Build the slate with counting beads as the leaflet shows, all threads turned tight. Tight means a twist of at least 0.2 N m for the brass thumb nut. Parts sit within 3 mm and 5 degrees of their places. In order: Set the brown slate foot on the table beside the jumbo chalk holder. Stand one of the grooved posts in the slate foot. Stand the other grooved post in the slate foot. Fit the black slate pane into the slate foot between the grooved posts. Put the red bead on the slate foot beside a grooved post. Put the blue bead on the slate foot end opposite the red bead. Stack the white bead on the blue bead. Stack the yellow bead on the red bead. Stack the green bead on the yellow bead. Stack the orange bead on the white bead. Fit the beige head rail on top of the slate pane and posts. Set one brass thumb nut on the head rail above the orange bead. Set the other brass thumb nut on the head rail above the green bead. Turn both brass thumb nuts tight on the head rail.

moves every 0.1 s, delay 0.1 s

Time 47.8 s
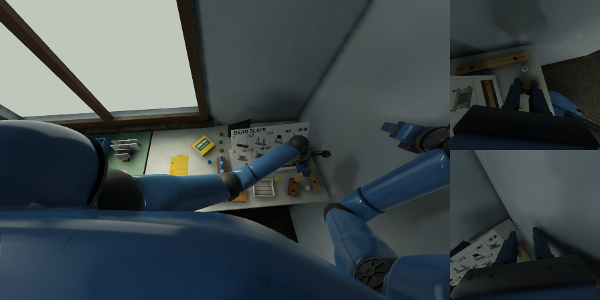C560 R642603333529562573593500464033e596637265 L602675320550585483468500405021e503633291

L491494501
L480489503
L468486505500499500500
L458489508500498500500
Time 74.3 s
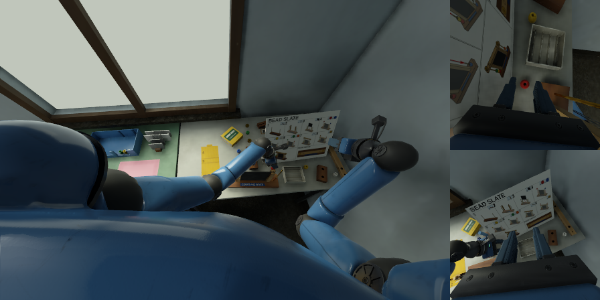C560 R609626333512574566599499483034e575648258 L574704345549587498499499400037e485642293

L502509496
hold
hold
hold
hold
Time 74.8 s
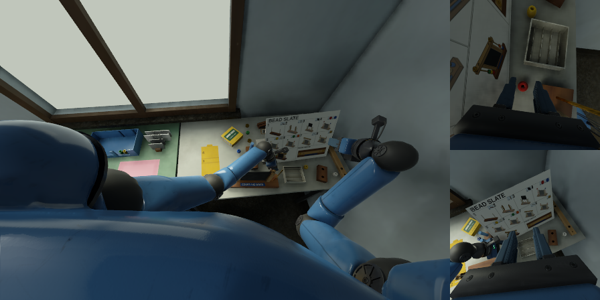C560 R609626334512574566599499483034e575648258 L576708344549587499499500400037e487641293

hold
L500500500
hold
L501501500
L501503500
L502507501
L503511501501501501500
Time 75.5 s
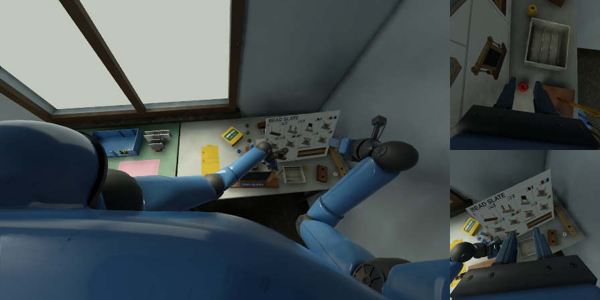C560 R609626334512574566599499483034e575648258 L576709344549587499499500400037e488641294

L503514500
L502514500500500500500
L500511500
L499507500
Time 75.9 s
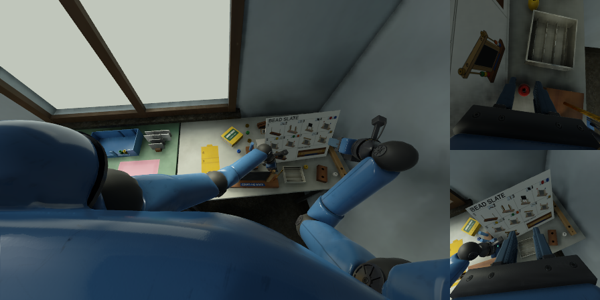C560 R609626334512574566599499483034e575648258 L577715344548588499498500400037e490639296

L500503500
L500501500
hold
L500500500500500500484
hold
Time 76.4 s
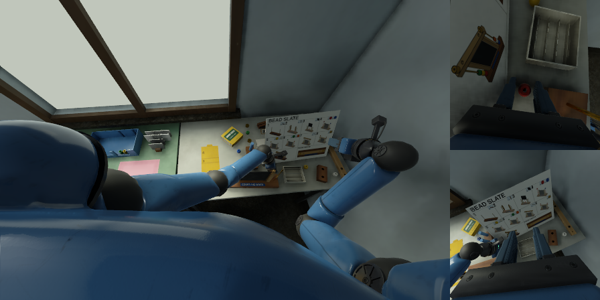C560 R609626334512574566599499483034e575648258 L577717344548588499498500400037e491638296

hold
hold
L500499500
L500496500
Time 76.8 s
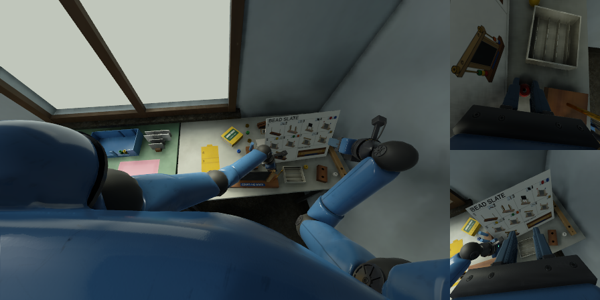C560 R609626334512574566599499483034e575648258 L577717344548588499498500400024e491638296

L500491500500500500496
L500485499
L500479499
L499481500
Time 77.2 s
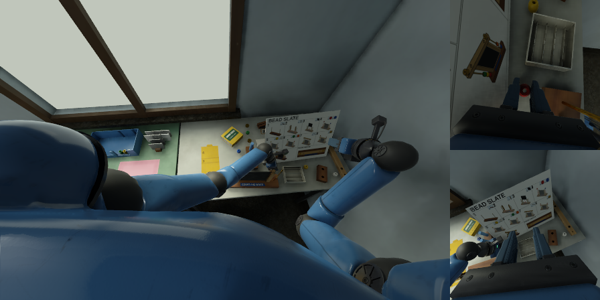C560 R609626333512574566599499483034e575648258 L577712344548588499498500400024e490639295

L499486500
L500492500
hold
hold
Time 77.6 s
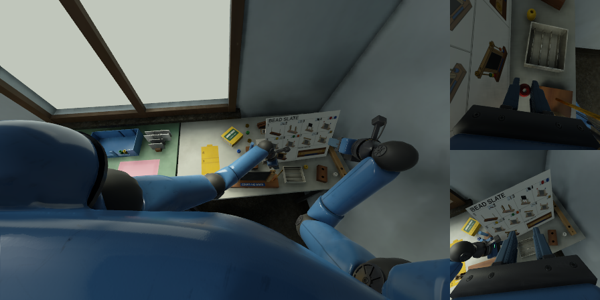C560 R610626334512574566599499483034e575648258 L577706344548588499498500400024e488640294

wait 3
L500500500
hold
hold
L498495502
L494489504
L486479506499499499500
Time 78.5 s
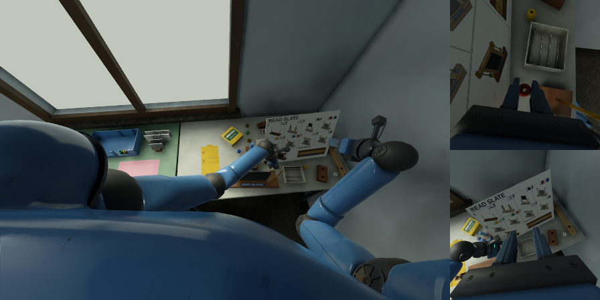C560 R609626333512574566599499483034e575648258 L577706345548588499498500400024e488641294

L479468507498499498500
L472460506498499498500
L466457504
L462456500499500499500
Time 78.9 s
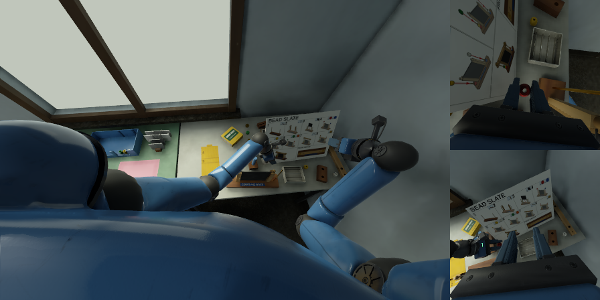C560 R609626333512574566599499483034e575648258 L568693347550586499500498400024e481644292

L461457496
L459459493
L458461490
L456469486500500501500
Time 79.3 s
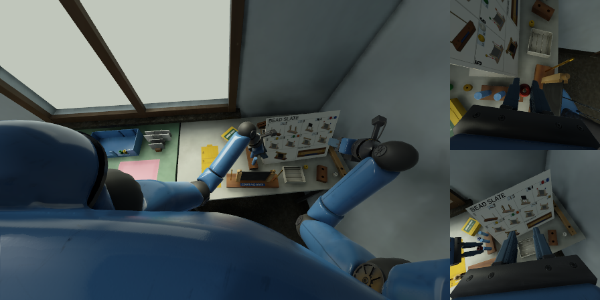C560 R609626334512574566599500483034e575648258 L551674346551586498500498400024e472648288

L453479483501500501500
L450492480501501501500
L449502478501501502500
L449507475
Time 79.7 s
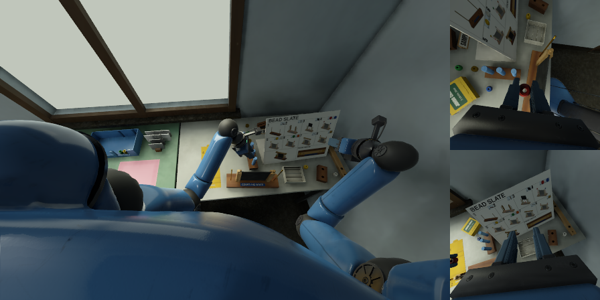C560 R609626333512574566599500483034e575648258 L530664339551586500500500400024e463652280

L452509473500501501500
L462507475500501501500
L472504479
L483503487
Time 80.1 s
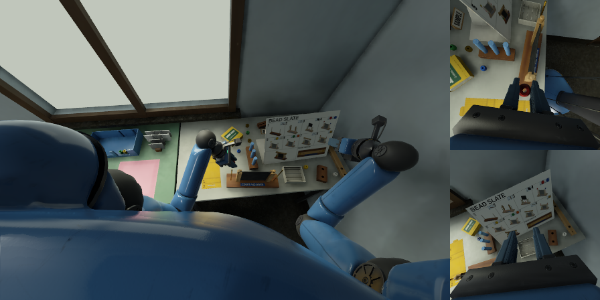C560 R610626334512574566599499483034e575648258 L510667329550587500499501400024e452654264

L492502494
L497500498
L500500499
hold
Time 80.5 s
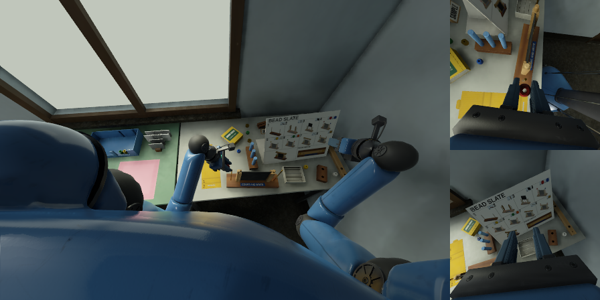C560 R609626334512574566599499483034e575648258 L505668325549587500499500400024e450654259

hold
L500500500501500500500
hold
hold
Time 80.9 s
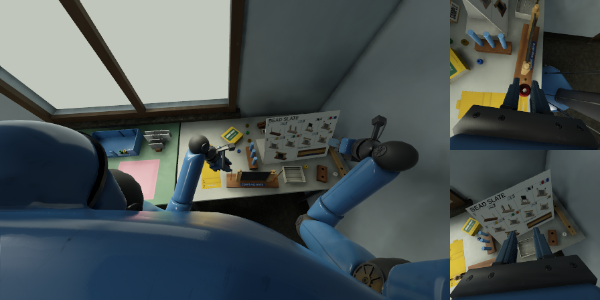C560 R610626334512574566599499483034e575648258 L506668325549587500499501400024e450654259

L502500500
L505500499
L509501499
L511503499
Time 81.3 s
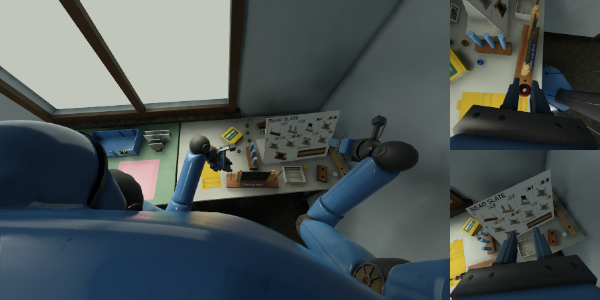C560 R610626333512574566599499483034e575648258 L507668325549587500499501400024e450654259

L510506499500500499500
L507509500
L504515500
L501521500
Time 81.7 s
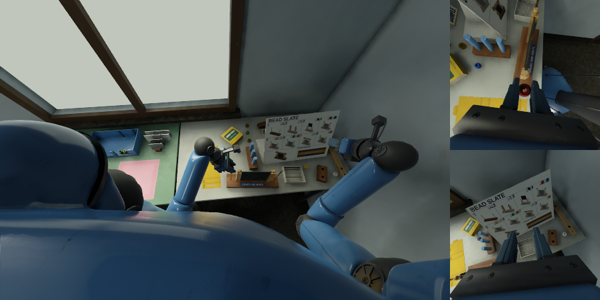C560 R609626334512574566599499483034e575648258 L511671324550587500499501400024e450654259

L500527500
L500532501
L500535500
L500535500
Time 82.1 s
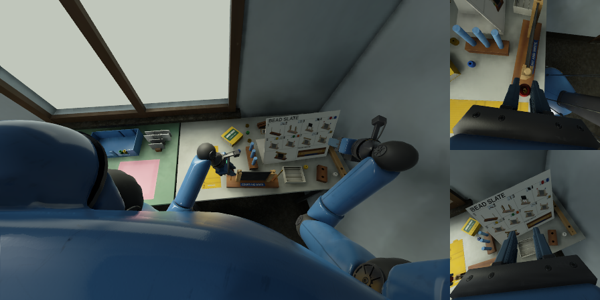C560 R610626334512574566599499483034e575648258 L511683325550587500499501400024e448653256

L499535500
L499535500
L500533500
L500530500
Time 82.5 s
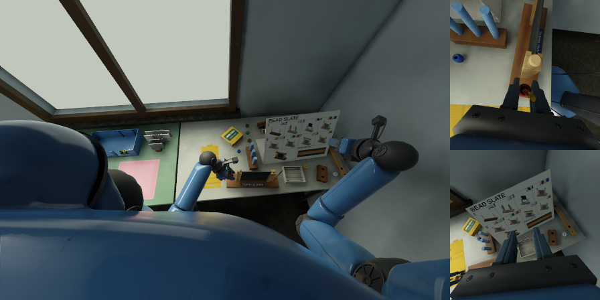C560 R609626334512574566599499483034e575648258 L511698325550587500499501400024e447653253

L499523500
L499516500
L500509500
L500505500500500500510
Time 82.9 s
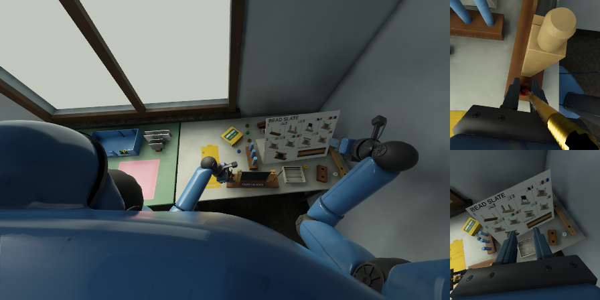C560 R609626334512574566599499483034e575648258 L511709325550587500499501400024e447653253

L500502500500500500509
hold
hold
hold
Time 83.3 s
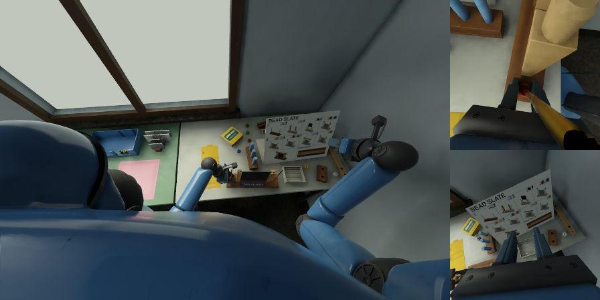C560 R610626334512574566599499483034e575648258 L511711325550587500499501400033e447653253

hold
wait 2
R499500501500498498503 L498495500
R498501503499494496500 L495489500
R496503506497488491500 L492480500
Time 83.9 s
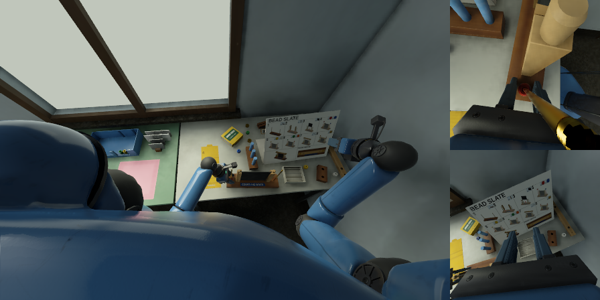C560 R609626334512574566599497486034e575648258 L510709325550587501499501400033e447653253

R494504510496483486500 L490471500
R492505512496479483500 L489462500
R490506513496476482500 L491455500
R490507513496475481500 L495449500
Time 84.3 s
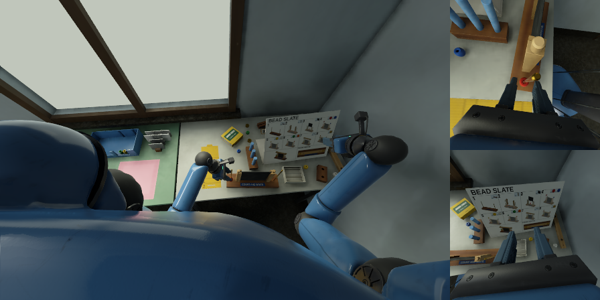C560 R606628338510576564596476514037e574647260 L506695325550587501499501400033e447653251

R490507514496475481500 L498446502
R490507514496475481500 L498448508500497500500
R489507513496475481500 L496453517500493499500
R489507513496474481500 L493460530501487498500
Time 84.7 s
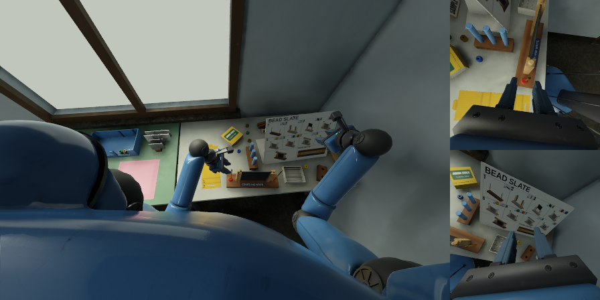C560 R602631345508577563573453549037e572647262 L504672327550587503502502400033e449654256

R489506513496474481500 L491467542501482497500
R488506512496475481500 L489472549501479497500
R488507512497475482500 L487475553501477497500
R487507512497474482500 L486475555502476497500
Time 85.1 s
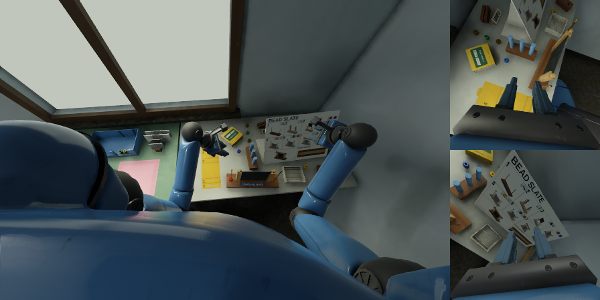C560 R597634350506579561533441574037e571646265 L500658346551584518530502405033e453654269

R487507511497474482500 L486475554502476497500
R487507511497474482500 L486475554502476497500
R487507511497473482500 L486475553502477497500
R486507511497473482500 L487477549502479497500
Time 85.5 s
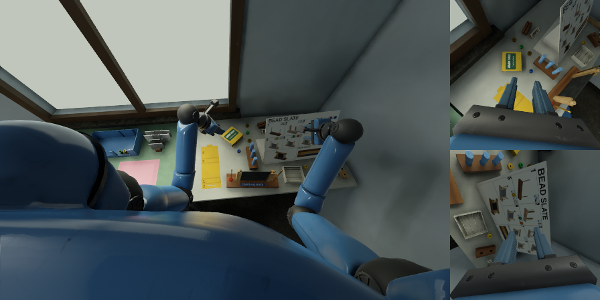C560 R591638355504581559485442580037e569646267 L494647370544581537562502422033e456651286

R486507510497474482500 L488480542502481497500
R486507510497474482500 L491485530501486498500
R485506510498473482500 L495490518501492499500
R485506509498473482500 L497495508501496499500
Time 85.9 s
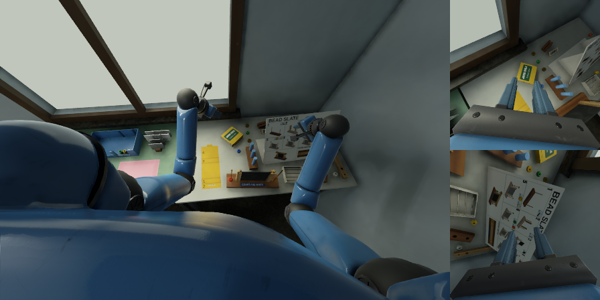C560 R585641360503582557440456567037e566645269 L490639386537579548579500439033e458647298

R485507508498474482500
R485507508498474483500
R485507508497473483500
R484507508497473483500
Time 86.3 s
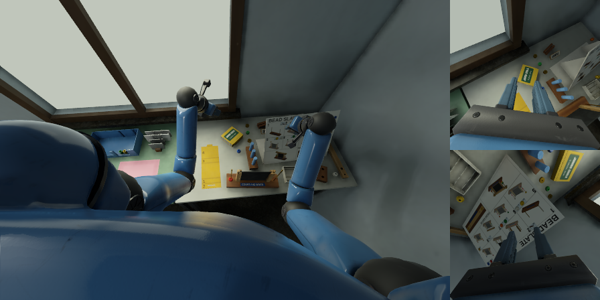C560 R578644364503583555410478537037e564645270 L489639388536579550581500441033e458646300

R484508508498473483500 L501500500
R484508508498473483500
R484507507498473483500
R484506506498473483500
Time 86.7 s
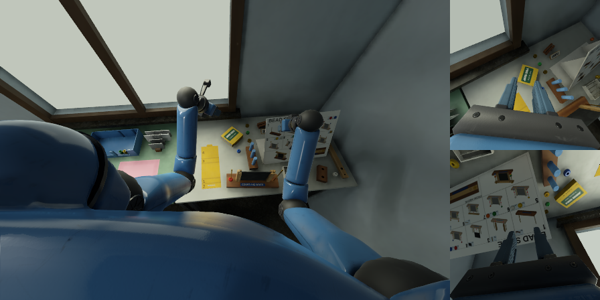C560 R571648368502585553400505497037e561645272 L489639387536579550581500441033e458646300

R483506506498473484500
R483507507498472484500
R483507506498472484500
R483507505498473484500
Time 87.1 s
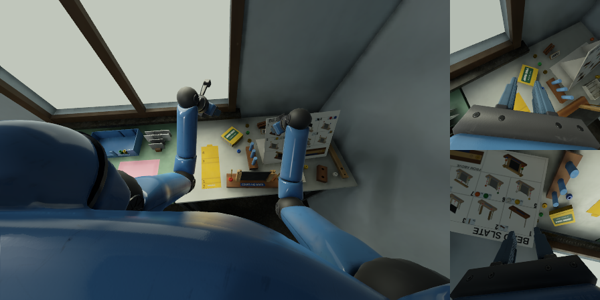C560 R564651371502586551414528456037e558644273 L489639387536579550581500441033e458646300

R483507505498473483500
R482508505498472484500
R483507504499472484500
R483507504499472484500
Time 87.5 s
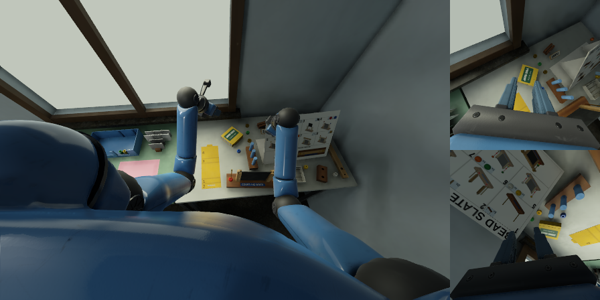C560 R556655373502587549449543426037e555643275 L489639387536579550581500441033e458646300

R482507503498473484500
R482507503498473484500
R482506503498472485500
R482507503498472485500
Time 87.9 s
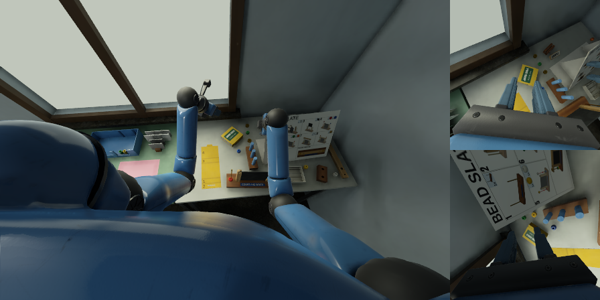C560 R548658375503588548495548412037e552643275 L489639387536579550581500441033e458646300

R482507503498472484500
R482507502498472484500
R482506501498472485500
R482507501498472485500
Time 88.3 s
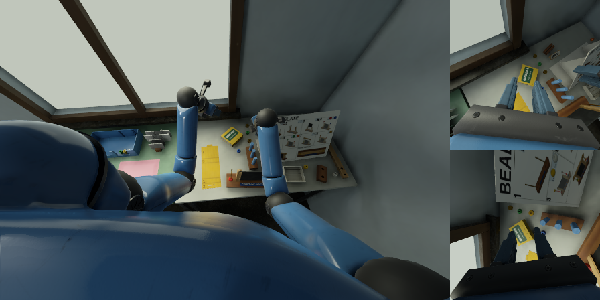C560 R540661376504589546543540419037e549642276 L489639387536579550581500441033e458646300

R483506501499474486500
R489504500499484492500
R497501499500494497500
hold
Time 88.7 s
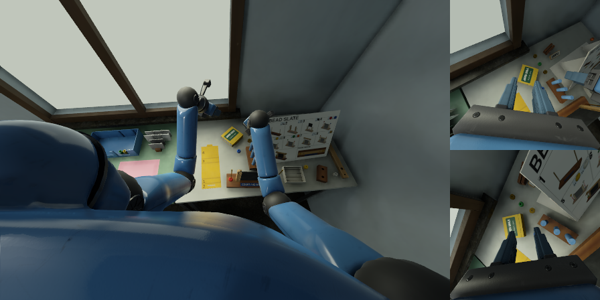C560 R535663376504589546571530436037e547642277 L489639387537579550581500441033e458646300

hold
hold
hold
R492503500499489494500
R484506500498477487500
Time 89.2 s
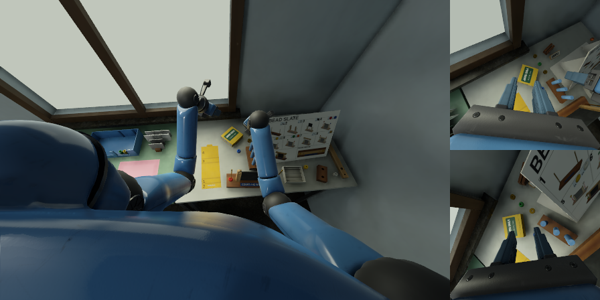C560 R535663376504589546571530437037e546642276 L489639387536579550581500441033e458646300

R481507500498472485500
R481508500498472485500
R484515500498476488500
R488525500499481490500
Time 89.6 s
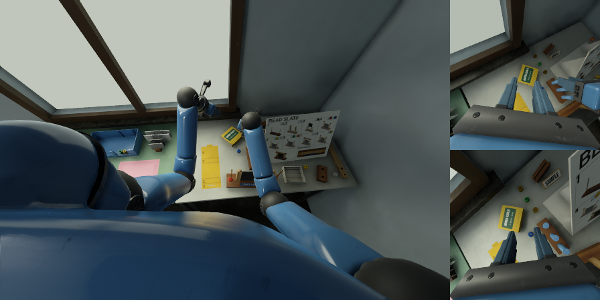C560 R527666376505589545594511469037e543641277 L489639387536579550581500441033e458646300

R492539500500488494500
R496549500500495497500
R499556500500498499500
R500558499
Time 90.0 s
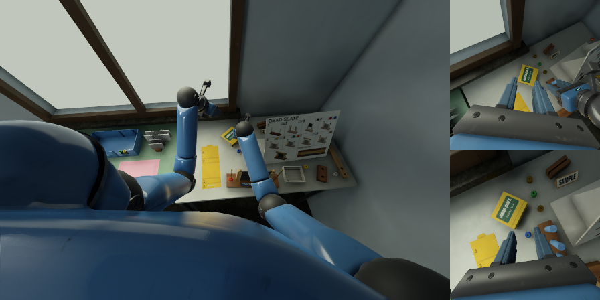C560 R523682376506589545599500488037e543643274 L489639387536579550581500441033e458646300

R500551499
R500540499
R500524499
R501511499
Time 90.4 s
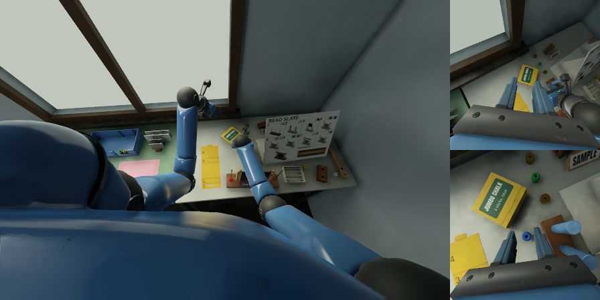C560 R523705376505589545599500488037e543643273 L489639387536579550581500441033e458646300

R501504499
hold
hold
hold
